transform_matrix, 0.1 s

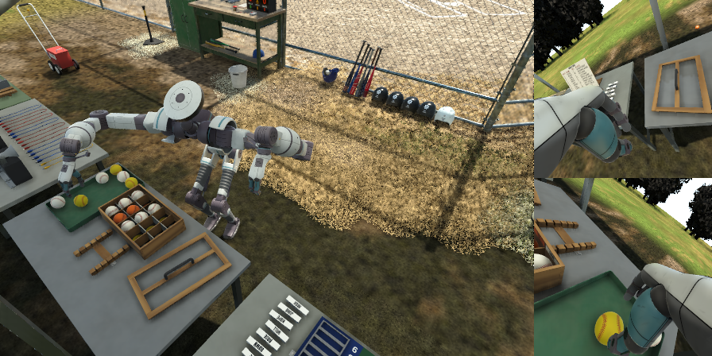R 698 -461 132, 0 1 -100, 100 8 0, 50, tips 22 10 153, 21 106 154, 9 54 93. L 534 594 340, 0 1 -100, -99 -13 0, 15, tips 21 -40 154, 34 -75 155, 9 -75 155. Base. Camera 1503 1026 1355, -69 -27 -67, -35 94 -1
right matrix: -0.080 0.997 0.004 0.698 0.997 0.079 0.007 -0.461 0.006 0.004 -1.000 0.132; gripper: 0.050; thumb: 0.022 0.010 0.153; index: 0.021 0.106 0.154; middle: 0.009 0.054 0.093
left matrix: 0.134 -0.991 -0.003 0.534 -0.991 -0.134 0.009 0.594 -0.009 0.002 -1.000 0.340; gripper: 0.015; thumb: 0.021 -0.040 0.154; index: 0.034 -0.075 0.155; middle: 0.009 -0.075 0.155
base: 0.000 0.000 0.000

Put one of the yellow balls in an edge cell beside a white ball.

right matrix: -0.080 0.997 0.006 0.700 0.997 0.080 0.001 -0.469 0.000 0.006 -1.000 0.115; index: 0.021 0.105 0.154; middle: 0.009 0.055 0.092
left matrix: 0.134 -0.991 -0.004 0.534 -0.991 -0.134 0.010 0.594 -0.011 0.003 -1.000 0.340
